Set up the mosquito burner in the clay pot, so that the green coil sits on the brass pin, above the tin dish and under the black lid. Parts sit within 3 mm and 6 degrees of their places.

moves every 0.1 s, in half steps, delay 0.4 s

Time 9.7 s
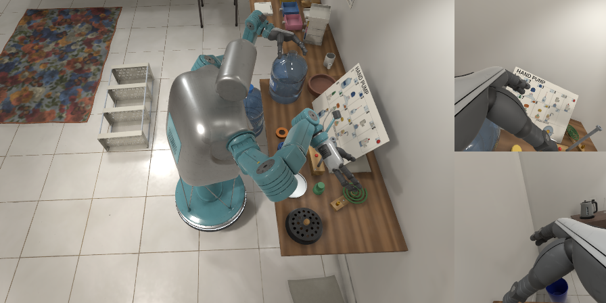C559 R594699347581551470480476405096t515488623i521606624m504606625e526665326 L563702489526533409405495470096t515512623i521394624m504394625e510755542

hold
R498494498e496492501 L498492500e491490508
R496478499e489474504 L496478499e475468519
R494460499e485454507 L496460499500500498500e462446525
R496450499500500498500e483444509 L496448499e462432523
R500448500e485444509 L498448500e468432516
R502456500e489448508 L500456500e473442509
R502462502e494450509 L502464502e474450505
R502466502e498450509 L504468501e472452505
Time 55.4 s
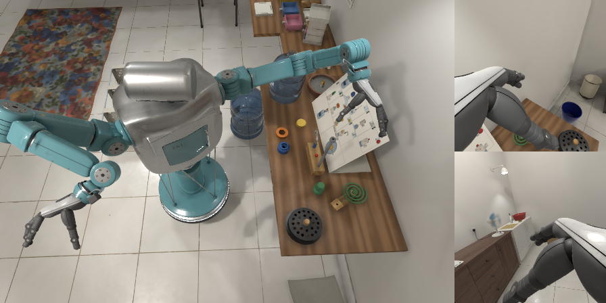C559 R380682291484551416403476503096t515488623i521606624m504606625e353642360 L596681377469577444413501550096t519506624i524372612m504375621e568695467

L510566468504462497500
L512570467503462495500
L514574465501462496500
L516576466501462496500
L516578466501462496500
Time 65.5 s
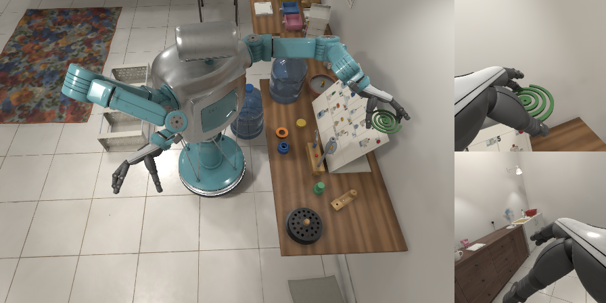C559 R431682328497551414403476489096t515488623i521606624m504606625e393642392 L623693389512576436401514499093t513487628i525369610m501387625e597693486

L502506520500502500500
L504512544500506500500
L513512571500508500500
L521508590500508500500
L523498602500508500500
L524492607500508502500
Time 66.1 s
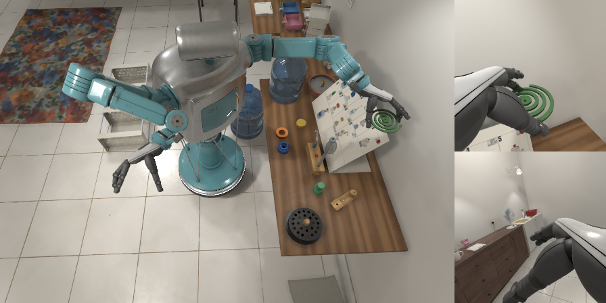C559 R431682328497551414403476489096t515488623i521606624m504606625e394642393 L623693391512576436401515499093t513487628i525369610m501387625e597694487

L522486610500510502500
L520482610500510500500
L518480610500510500500
L514478609500510500500
L510476610500510500500
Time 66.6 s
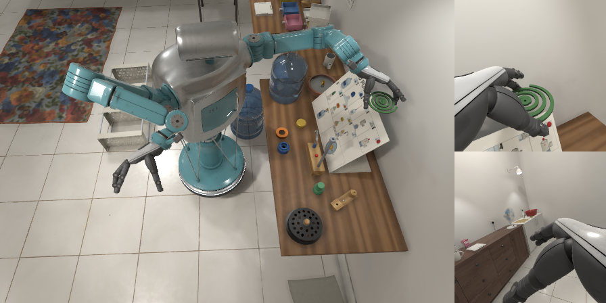C559 R431682328497551414403476489096t515488623i521606624m504606625e394642393 L628694414507576435401515506093t513487628i525369610m501387625e597697512

L506478611500512500500
L500480612500514502500
L494484611502516502500e451504564
L486488610500518500500e448510559
L479498608500520500500
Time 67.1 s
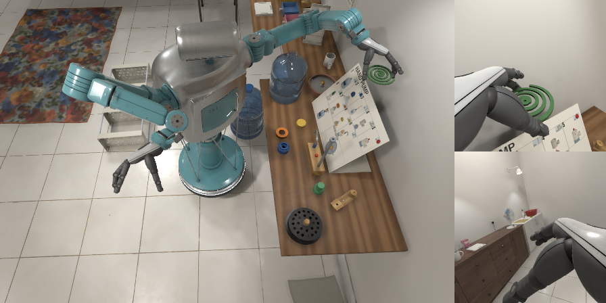C559 R431682328497551414403476489096t515488623i521606624m504606625e394642393 L632688447500576434402515516093t513487628i525369610m501387625e585697542

L473514605500524500500
L468528600502528500500
L466546592502530500500
L467562583500530502500e449530532
L471576573500530502500e459538522
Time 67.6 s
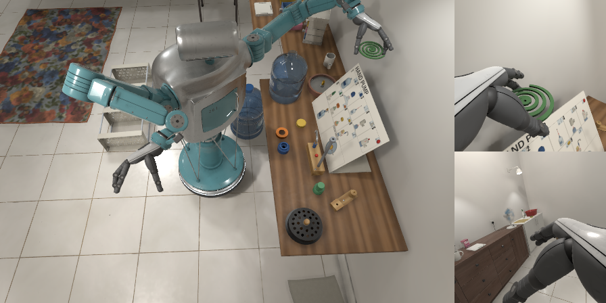C559 R431682328497551414403476489096t515488623i521606624m504606625e394642393 L629685473491575435406515530093t513487628i525369610m501387625e573699555

L477586563500530500500
L482594556502528500500
L487598551502526500500
L492602544502524500500
L497604541502522500500
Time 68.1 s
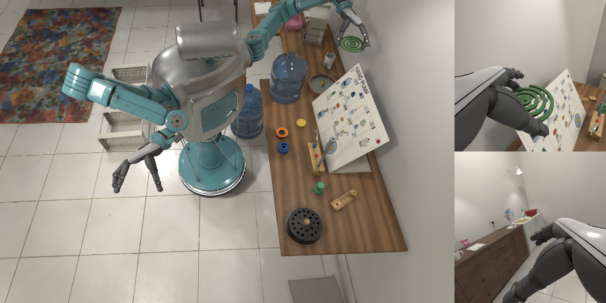C559 R431682328497551414403476489096t515488623i521606624m504606625e394642393 L619701499473575440418515556093t513487628i525369610m501387625e556708566

L501606538502520500500
L503606536500518500500
L504606534500516500500e514526487
L508606531502514500500e523524483
L509602529502514500500e529518480
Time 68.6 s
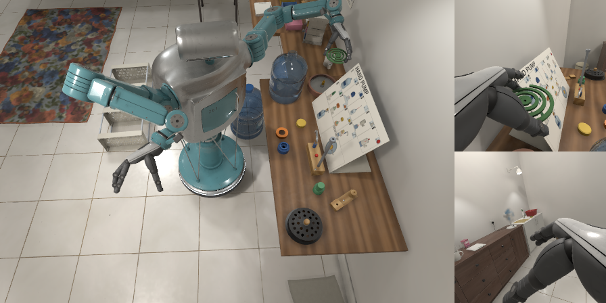C559 R431682328497551414403476489096t515488623i521606624m504606625e393642393 L616725510461575447431515571093t513487628i525369610m501387625e553713567

L509596525502512500500e531518478
L506582521502510500500
L505564515502508500500
L502546510
L501530506
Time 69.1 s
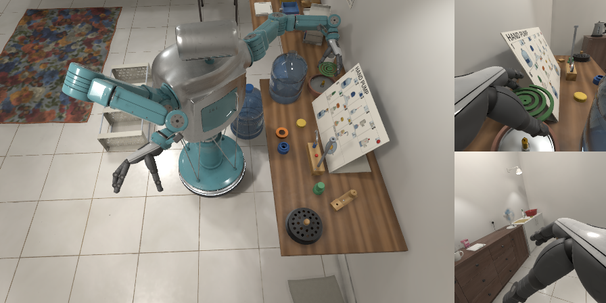C559 R431682328497551414403476489096t515488623i521606624m504606625e394642393 L617753520454575453442515580093t513487628i525369610m501387625e557719563

L501516504
hold
hold
L500498500500502500500
hold
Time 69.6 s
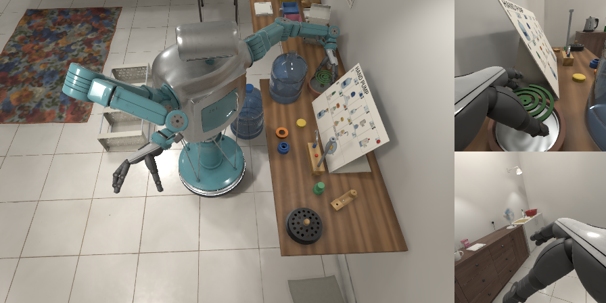C559 R431682328497551414403476489096t515488623i521606624m504606625e394642393 L618769523451575456447514583093t513487628i525369610m501387625e563723559

hold
hold
L501504496
L501508494
L501510494
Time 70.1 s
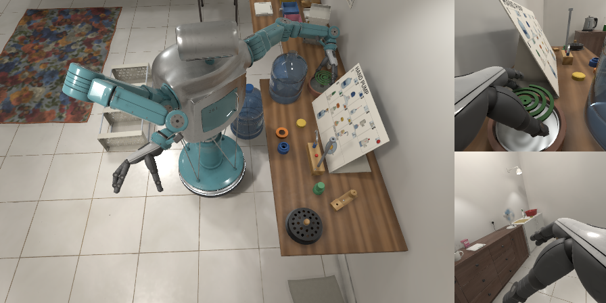C559 R431682328497551414403476489096t515488623i521606624m504606625e394642393 L618770524451575456448514584093t513487628i525369610m501387625e564723558

L499512496
L500512498
L500512500
L500512500
L500510500
L500512500
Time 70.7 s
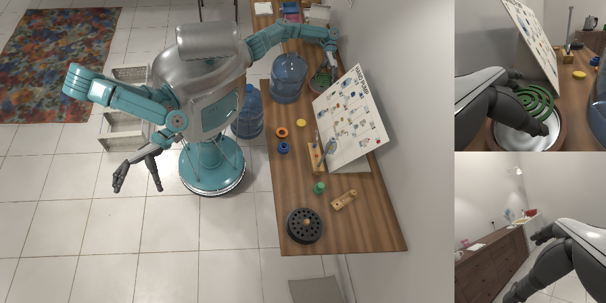C559 R431682328497551414403476489096t515488623i521606624m504606625e394642393 L618772522451575456448514584093t513487628i525369610m501387625e564724558

L500512500
L500508500
L500504500
hold
hold
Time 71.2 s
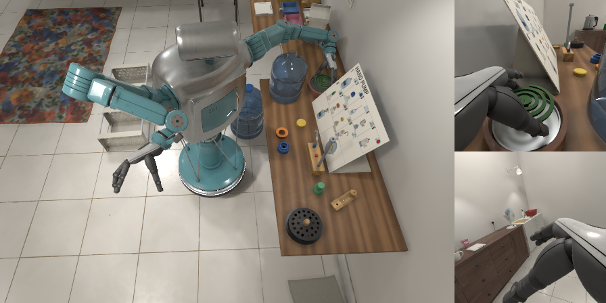C559 R431682328497551414403476489096t515488623i521606624m504606625e394642393 L618775522451575456447514584093t513487628i525369610m501387625e565725557

Lt507502500m500495499
hold
Lt507502500m500495498
Lt505501499m500495498
Lt502501500m502495498
hold
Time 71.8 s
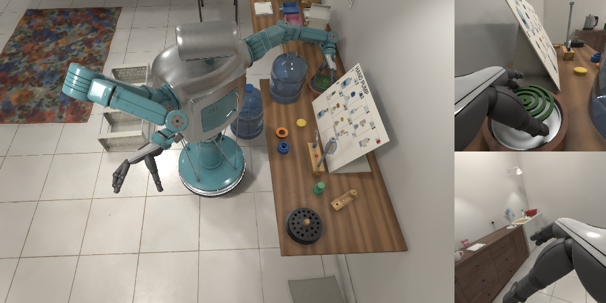C559 R431682328497551414403476489096t515488623i521606624m504606625e394642393 L618776522451575456447514584094t515487628i525369610m501386625e565725557

Lt499500500m502497499
hold
Lm501499500
hold
hold
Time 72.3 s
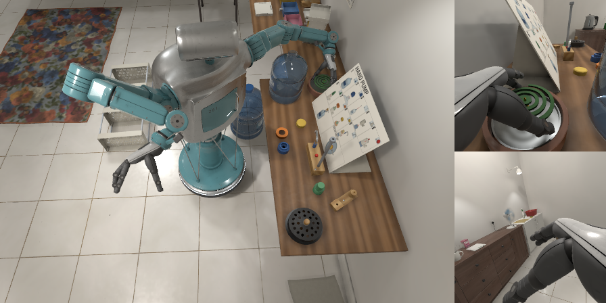C559 R431682328497551414403476489096t515488623i521606624m504606625e394642393 L618776522451575456447514584096t522489627i525369610m502378622e565725557

L500494500
L502484498
L500476498
L500474500
L500476502
L500480500
L500488500
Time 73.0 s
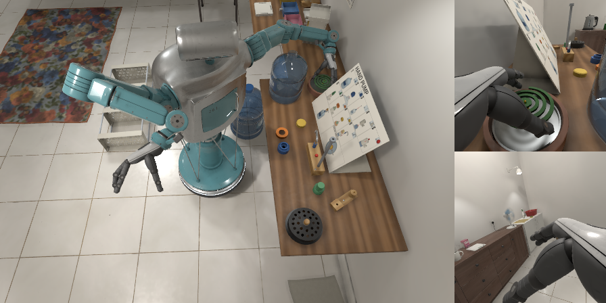C559 R431682328497551414403476489096t515488623i521606624m504606625e394642393 L618774522451575456448514584096t522489627i525369610m504376622e564725557

hold
L500500500
hold
L500496500t494514497i493520511m500528504
L500476498t494509497i491541515m501570483
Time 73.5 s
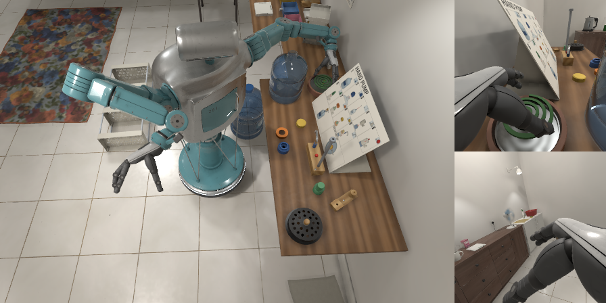C559 R431682328497551414403476489096t515488623i521606624m504606625e394642393 L618769522451575456447514584096t522489627i525369610m504376622e563723559

L499452494500500498500t495502498i493540512m502572450
L495428483502500498500t498495499i497526504
L492412469506500497500t499494500i499516501e479482518
L489408449507500497500t500495499i500506500e481482516
L486410434509500494500t500493499i500505500e488480512
L483418422511500494500t500503500i500502500e495480507
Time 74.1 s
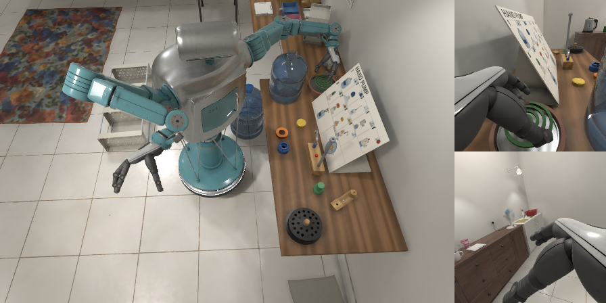C559 R431682328497551414403476489096t515488623i521606624m504606625e394642393 L618762521451576457448515584049t516495625i516410625m505453589e562721560

L482424414513500492500t500494500i501512499m501500499e510484498
L481430408513502492500t500499500i500502500m501500500
L478438404513502492500t500496500
L477444400513500492500t500498500m500500501
L477446400511498492500
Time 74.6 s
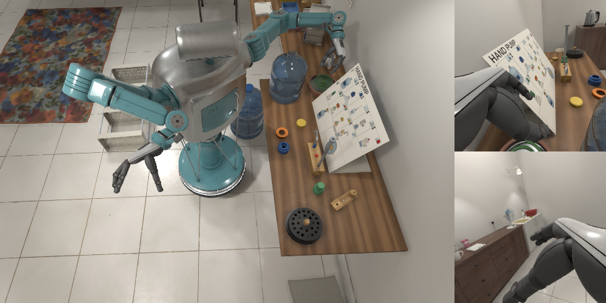C559 R431682328497551414403476489096t515488623i521606624m504606625e394642393 L615739505455582464448509585035t515489624i515421625m506456574e559716563

L477450398511498494500
L479454396511498494500
L478458394509498492500
L476460395507498493500
L474464395507496495500
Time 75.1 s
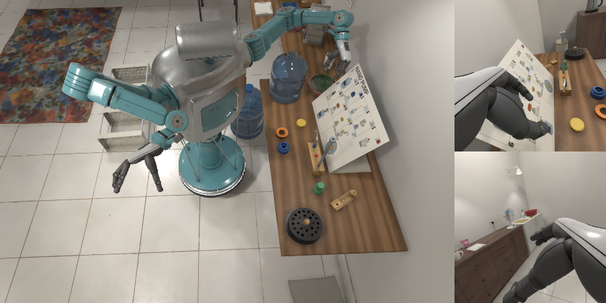C559 R431682328497551414403476489096t515488623i521606624m504606625e394641392 L609722477463590476449502586030t515485624i515423625m506456575e569707558

L476468393505494495500
L476474393503494495500
L476476393504494497500
L476482391502492498500
Re500502500 L474486391500490498500e529462413
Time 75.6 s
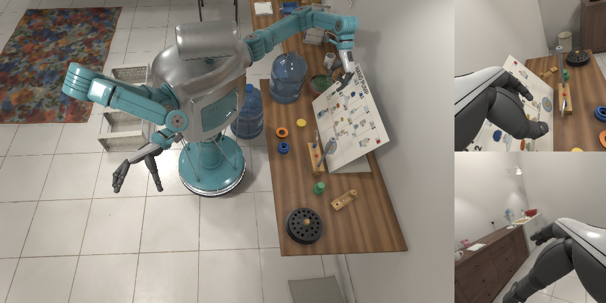C559 R431682328497551414403476489096t515488623i521606624m504606625e394641392 L603713452468593482447498585030t515484624i515423625m506456575e582699545

L474492391496490501500
L474496393494488501500
L474504391494488503500
L474508391493488503500
L474516393491486504500e501484418
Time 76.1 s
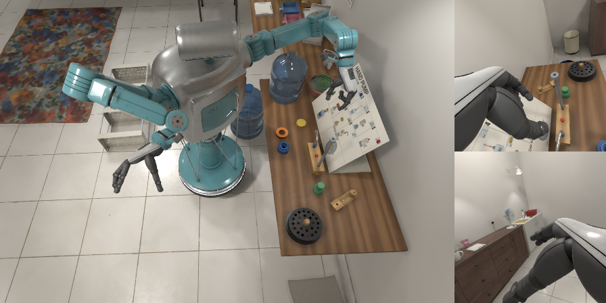C559 R431682328497551414403476489096t515488623i521606624m504606625e394641392 L597708423471594482441497581030t515484624i515423625m506456575e594690522

L475524397489484506500
L475530399487484506500
L475540399487484508500
L478548402487486508500
L479556406487486508500
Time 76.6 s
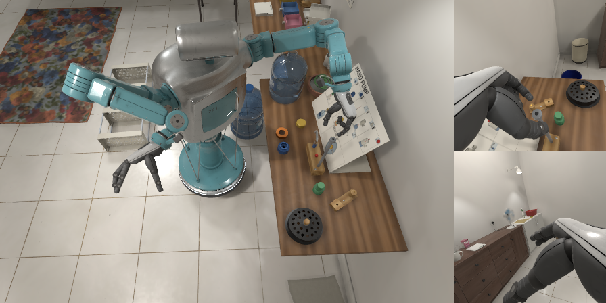C559 R431682328497551414403476489096t515488623i521606624m504606625e394642392 L589710391470591472431500573030t515484624i515423625m506456575e596684493

L477562411487484508500
L478568415487484508500e479534431
L481576418487486508500e475540433
L482582424489488508500e472550436
L483588432491490506500e469556441
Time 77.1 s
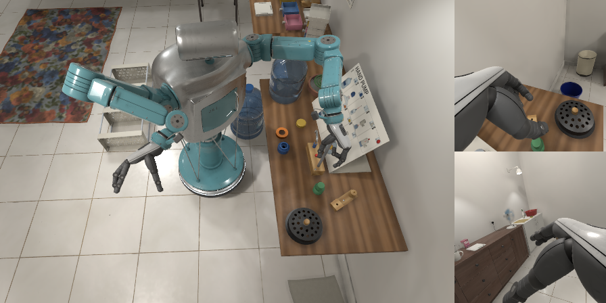C559 R431682328497551414403476489096t515488623i521606624m504606625e394642392 L583721367468586460423501564030t515484624i515423625m506456575e594688476

L486592437491490506500e465558445
L490592445493492503500
L492588455494494503500
L494576467
L498560476
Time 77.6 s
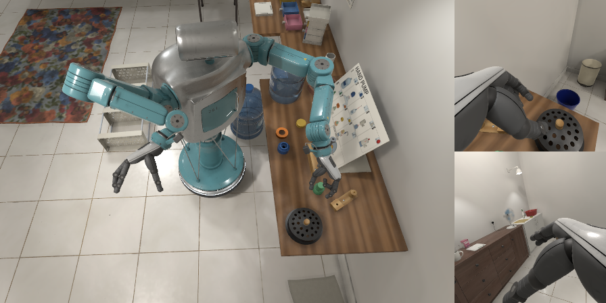C559 R431682328497551414403476489096t515488623i521606624m504606625e394642393 L577742346467579449416501555030t515484624i515423625m506456575e587700458

L499542486500498500500
L501528492
L499514496
hold
hold
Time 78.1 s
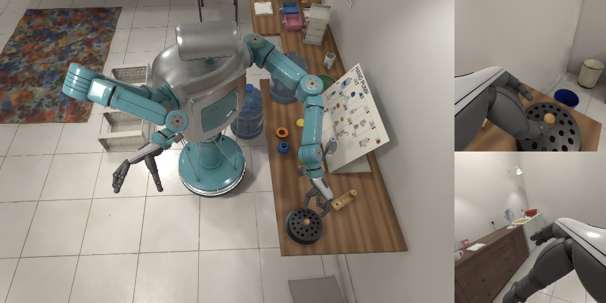C559 R431682328497551414403476489096t515488623i521606624m504606625e394642392 L575762335467577445415500552030t515484624i515423625m506456575e576714447

hold
L494510491t500497500i500502500
L488522482t500495500i500505500
L486530478t500495500e471510475
L488528480t500495500i500504500
L491522483t500496500i500504500
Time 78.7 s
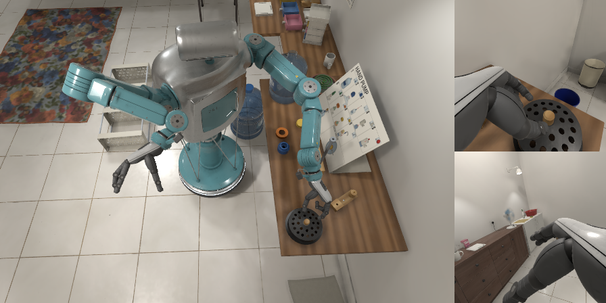C559 R431682328497551414403476489096t515488623i521606624m504606625e394642392 L575764335467577445414500552030t515484624i515423625m506456575e575716445

L492516487t500496500i500504500
Lt500496500i500504500
L498504498t500496500i500504500
Lt500496500i500504500
L500500500t500496500i500504500
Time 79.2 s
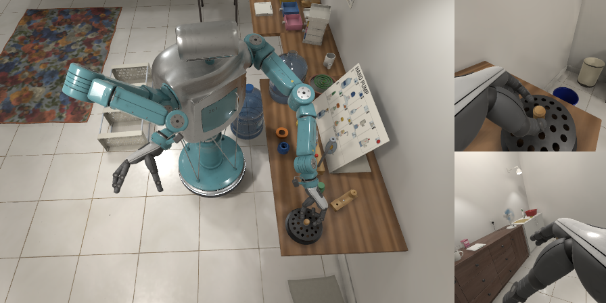C559 R431682328497551414403476489096t515488623i521606624m504606625e394642393 L572770330467577445414500552020t516478624i515429625m506456575e569718441

Lt499500500i500504500
Li500504500
Li500505500
Li500505500
Lt500497499i500502499
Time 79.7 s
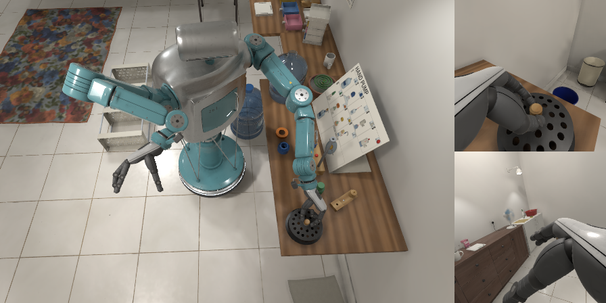C559 R431682328497551414403476489096t515488623i521606624m504606625e394642393 L571772329467577445414500552012t516472625i516435625m506456575e567719440

Lt501492498i501504498m500500498
Lt501488497i501508497m500500497
Li502509497m500500497
L500496500m500500497
L500478500m500500497
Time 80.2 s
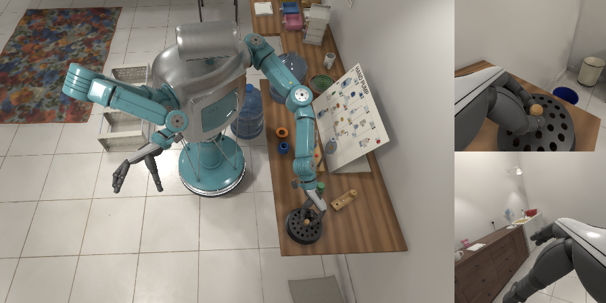C559 R431682328497551414403476489096t515488623i521606624m504606625e394642393 L571772329467577445414500552010t515473624i515439625m506456575e567719440

L504456499i501509497m500500497
L511430504m500500497
L520412509
L534404516500502500500m500500497e537444522
L545402522500504502500e538442528
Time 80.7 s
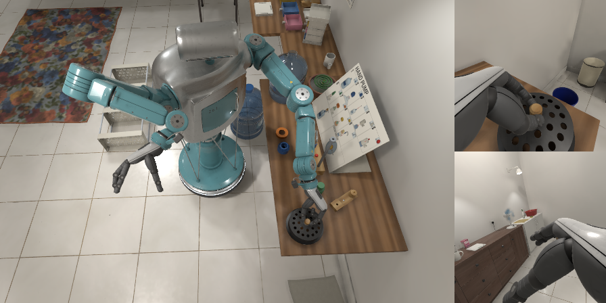C559 R431682328497551414403476489096t515488623i521606624m504606625e394642393 L571769329467577445414500552008t515471624i516440625m507456570e568718440

L553406531500506502500m500500497e539448535
L558410538500506500500e540456541
L561416546500506500500m500499498e540462550
L560420552500506500500e538466552
L560424558500506500500e537468556
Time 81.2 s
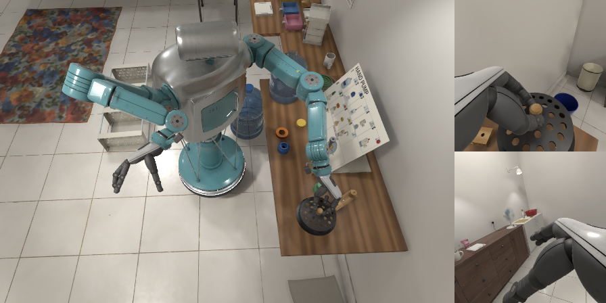C559 R431682328497551414403476489096t515488623i521606624m504606625e394642393 L579745333466577445415500553009t515471624i516440625m507456566e576706445

L557428565500508500500e535472559
L556432571500508500500e534476563
L553434576500508500500
L548438581500506500500
L542440586500506500500
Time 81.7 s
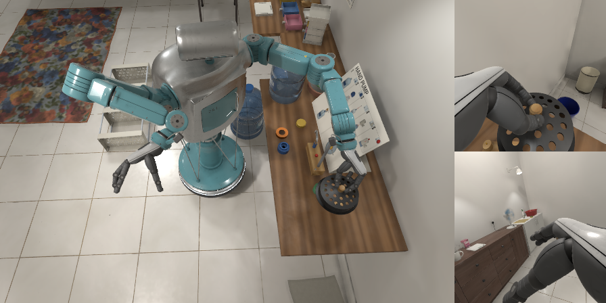C559 R431682328497551414403476489096t515488623i521606624m504606625e394642392 L595724347463577447418500558009t515471624i516440625m507455563e586696458

L537444591500508502500
L534446593500508502500
L528450596500506500500e513486579
L525454599502506500500
L519458602502506500500
